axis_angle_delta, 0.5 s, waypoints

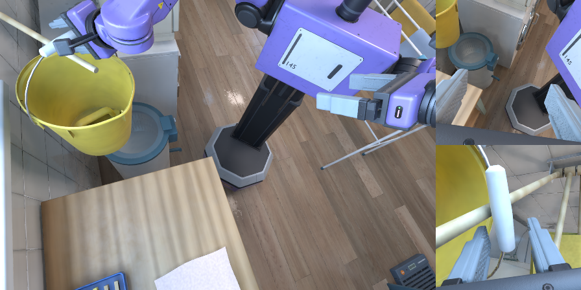R 479 -557 1259, 2 -85 -53, -3 -53 85, 46. L 395 11 1382, -35 -65 -67, -87 50 -3, 94. Camera 746 -135 1663, -44 -2 -90, -42 89 18

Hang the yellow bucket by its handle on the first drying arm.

right position: -0.2 6.2 2.6; rotation: -0.39 -0.30 -0.87 0.6; gripper: 5.1
left position: -0.1 0.0 0.0
